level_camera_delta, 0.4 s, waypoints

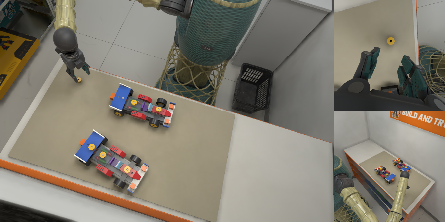R -312 961 607, 0 100 -1, 71 1 70, 55. Base. Camera 1083, 10 91 41, 99 -11 0

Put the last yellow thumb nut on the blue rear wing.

R469521521501481501500
